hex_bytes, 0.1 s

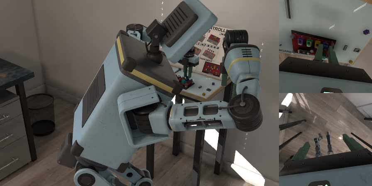R 351 655 1216, 0 100 0, 12 0 -99, 110. L 274 886 1821, 1 100 -2, 80 -2 -61, 18. Base. Camera 1757, 0 48 88, 100 0 0

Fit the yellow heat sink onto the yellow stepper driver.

8008008008008008000007DB84B7A180680081CD65800800800
